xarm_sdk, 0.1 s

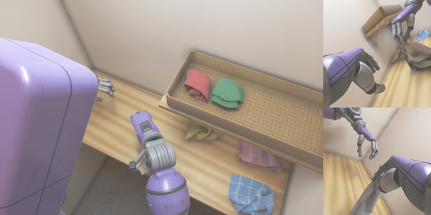R 403 55 980, 28 33 -90, 58 69 44, 0, tips 16 51 120, 23 59 126, 5 53 123, -12 52 122. L 455 231 980, 26 -37 -89, -51 73 -45, 42, tips 15 -19 124, 21 -75 126, 4 -75 126, -13 -75 122. Base. Camera 132 -212 1748, 42 26 -87, 44 -90 -5
right.set_servo_cartesian([403.5, 55.0, 980.4, 154.1, 0.0, 139.7])
right.set_gripper_position(0)
right.move_thumb(16.3, 51.4, 119.6)
right.move_index(23.3, 59.3, 125.7)
right.move_middle(4.7, 52.7, 123.5)
right.move_ring(-12.3, 52.0, 121.8)
left.set_servo_cartesian([455.4, 231.1, 980.0, -153.0, -0.2, -144.9])
left.set_gripper_position(368)
left.move_thumb(14.7, -18.7, 124.4)
left.move_index(20.8, -75.3, 125.7)
left.move_middle(4.0, -75.3, 125.7)
left.move_ring(-13.0, -75.4, 122.0)
base.move(0.0, 0.0, 0.0)

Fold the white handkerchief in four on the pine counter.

right.set_servo_cartesian([410.7, 73.7, 1010.6, 154.1, 0.1, 136.0])
right.move_thumb(20.7, 79.5, 100.4)
right.move_index(19.0, 32.4, 112.6)
right.move_middle(4.8, 44.8, 119.5)
left.set_servo_cartesian([456.0, 235.0, 977.8, -152.7, 0.1, -144.9])
left.set_gripper_position(370)
left.move_thumb(14.9, -18.5, 124.4)
left.move_index(20.8, -75.4, 125.7)
left.move_middle(4.1, -75.3, 125.7)
left.move_ring(-12.9, -74.6, 122.0)
base.move(0.0, 0.1, 0.0)
